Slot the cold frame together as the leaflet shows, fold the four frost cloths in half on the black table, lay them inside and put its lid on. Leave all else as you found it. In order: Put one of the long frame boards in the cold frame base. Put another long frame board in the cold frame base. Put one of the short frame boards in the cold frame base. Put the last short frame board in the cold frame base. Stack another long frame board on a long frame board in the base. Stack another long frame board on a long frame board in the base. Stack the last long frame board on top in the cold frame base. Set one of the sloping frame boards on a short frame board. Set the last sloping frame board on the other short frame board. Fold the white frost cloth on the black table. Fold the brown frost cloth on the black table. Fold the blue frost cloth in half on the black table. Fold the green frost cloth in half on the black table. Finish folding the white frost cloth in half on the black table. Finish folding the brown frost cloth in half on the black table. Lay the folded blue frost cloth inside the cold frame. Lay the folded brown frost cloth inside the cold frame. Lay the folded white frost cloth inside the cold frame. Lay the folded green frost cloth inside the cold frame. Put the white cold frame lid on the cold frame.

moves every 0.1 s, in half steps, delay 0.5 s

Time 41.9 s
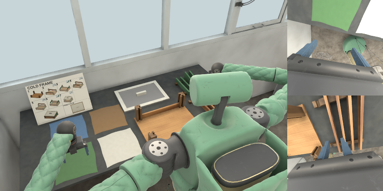C540 R616769571494600497593507537035e729700512 L402756428501600500592500538110e401699301

R496494501502500499500
R497492502503500498500
R497492502502498496500
R497494502
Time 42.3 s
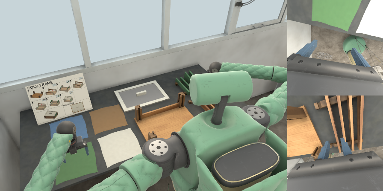C540 R614768572497600498593504537035e727698514 L402756428501600500592500538110e401698302

hold
R500496500502500499500
R500494500
hold
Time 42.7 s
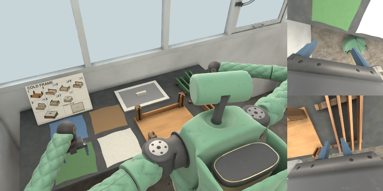C540 R613767572499600499593501538035e725698516 L402756428501600500592500538110e401698301

hold
hold
hold
R500510497
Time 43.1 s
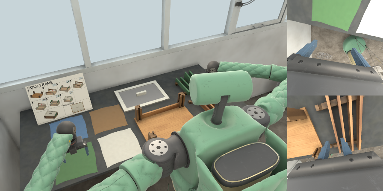C540 R612766573500600500592500538035e725698517 L402756428501600500592500538110e401698301

R500524497
R502546499
R502564499
R502582499
R502590499
R502586499502500499500e484516519
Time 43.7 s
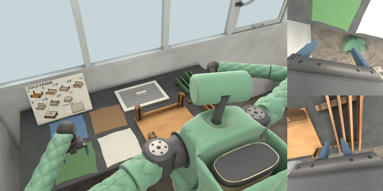C540 R612769573500600500592500538035e724699517 L402756428501600500592500538110e401698301

R500576497 Le493500507
R502558499e486512515
R502546499e485516513
R502542496
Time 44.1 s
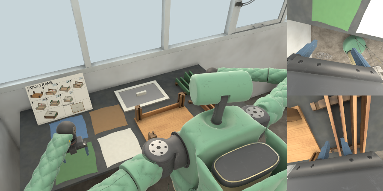C540 R612785573500600500592500538035e723703519 L402756428501600500592500538110e401698301

R500534497500500500500
R502534499
R500524500
R502512499
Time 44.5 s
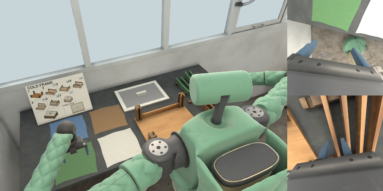C540 R612799573501600500592499538035e721705521 L402756428501600500592500538110e401699301

hold
hold
R502498499500500500464
hold
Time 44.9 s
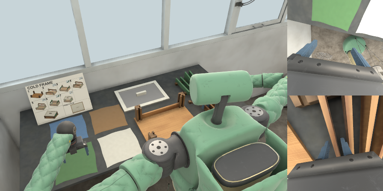C540 R612806573501600500592499538035e719707523 L402756428501600500592500538110e401698301

hold
hold
hold
hold
hold
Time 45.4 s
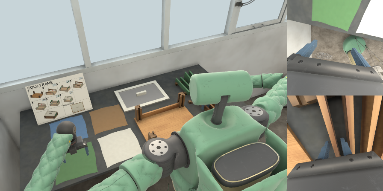C540 R612806572501600500592499538028e719708523 L402756428501600500592500538110e401698301

hold
R502484499
R502472499
R502458499
R502446499
R502428499
R502414499
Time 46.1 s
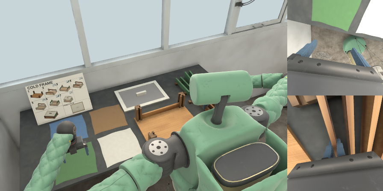C540 R612806572501600500592499538011e719707523 L402756428501600500592500538110e401698301

R500404497e508472494
R500400497
R493398493500496500500
R485410483500488500500
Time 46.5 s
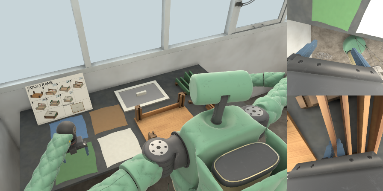C540 R612795573501600500592499538011e721705521 L402756428501600500592500538110e401698301

R471436469500478500500
R458468456500470500500
R452488451500466500500
R452496451498466501500e471494528
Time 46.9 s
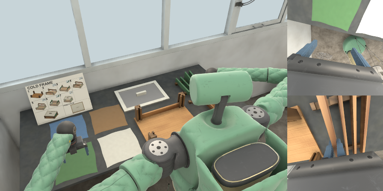C540 R611775572501600500592499539011e723700518 L402756428501600500592500538110e401699301

R452498451498466501500
R452498451500466500500
R453498448500464500500
R451498449500464500500
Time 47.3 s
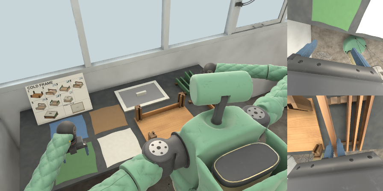C540 R603766564501600501583499556011e721699521 L402756428501600500592500538110e401699301

R452498451498466501500
R452498451498466501500e455496537
R452498451500466500500e457494539
R455498451500466500500e449496539
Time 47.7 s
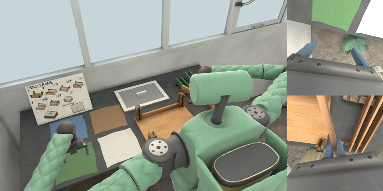C540 R593766554501600500566499575011e715698528 L402756428501600500592500538110e401698301

R454498450500466500500e449500539
R452496451500464500500e443500541
R455500451500466500500e442500539
R455498451498466501500
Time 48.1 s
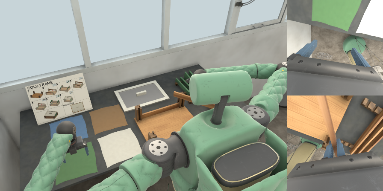C540 R582766545501600500545500589011e707697535 L402756428501600500592500538110e401699301

R454498450498466501500
R453498448498464501500
R452498451500464500500
R453498452500466500500e425494537
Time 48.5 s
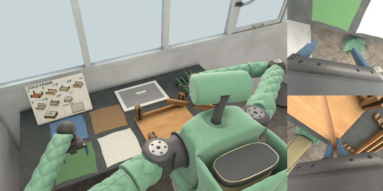C540 R573766536501600500524499597011e699697541 L402756428501600500592500538110e401698301

R453496452500466500500
R454498450500466500500
R456506450498468501500
R460512455498468501500
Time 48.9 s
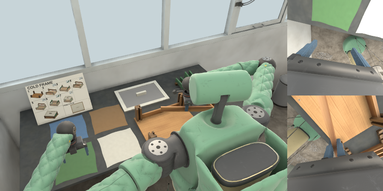C540 R563766526501600500499500600011e687697548 L402756428501600500592500538110e401698301

R473530470500478500500
R485546483501488502500
R497554492e484530505
R503550498
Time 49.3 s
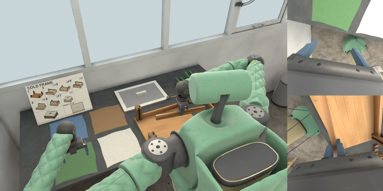C540 R551767515501600500472500596011e668697557 L402756428501600500592499538110e401697301

R504540499500500500500
R502526499
R502514499
R502504499
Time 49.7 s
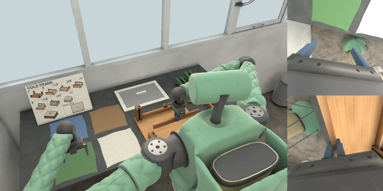C540 R546776510501600500462500592011e661702560 L402756428501600500592500538110e401698301

hold
hold
R503500500
R506506501
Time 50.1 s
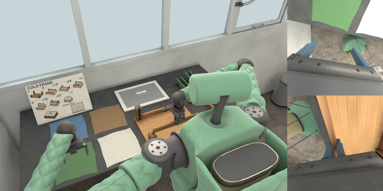C540 R547783510501600500462500592011e660706560 L402756428501600500592500538110e401699301

R506510501
R504512499
R502512499
R502512499
R502510499
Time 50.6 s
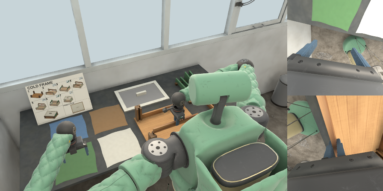C540 R547784511501600500462500592011e660707560 L402756428501600500592499538110e401699301

R502510499
R503508500
hold
hold
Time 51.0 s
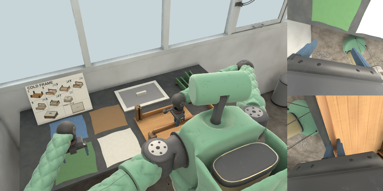C540 R547786511501600500462500592011e660708559 L402756428501600500592500538110e401699301

hold
R502502499
R502506499
R502508499
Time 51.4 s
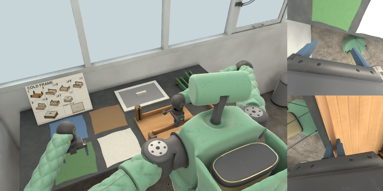C540 R547788511502600500462500592012e660709560 L402756428501600500592499538110e401699301

R503510500
R504510499
R504510499
hold
hold
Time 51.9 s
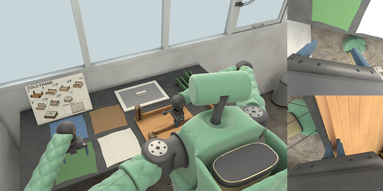C540 R547789511501600500462500592011e660710560 L402756428501600500592500538110e401699301

hold
R502502499498500504500
R502504499
R502504499499500506500
